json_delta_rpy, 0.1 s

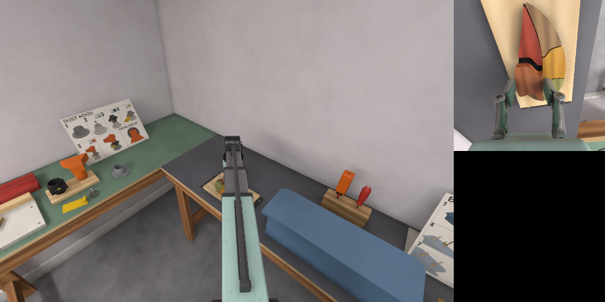R 489 -497 69, 1 0 -100, 18 98 0, 51. Base. Camera 11 104 822, 52 -61 -60, -76 -65 0

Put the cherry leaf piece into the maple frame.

{"arm": {"grip": 0.40}}
